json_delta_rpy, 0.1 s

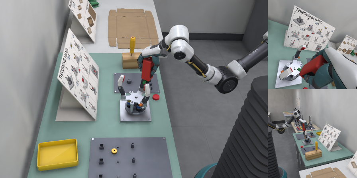R 586 -266 265, 3 1 -100, 76 -65 1, 35, tips 19 22 124, 20 73 126, 4 72 125, -12 68 121, -27 68 109. Base. Camera 916 667 1013, -21 -72 -66, -97 23 6

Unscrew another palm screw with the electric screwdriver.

{"arm": {"position": {"x": -0.1, "y": 0.4, "z": -3.1}, "grip": 0.21}}
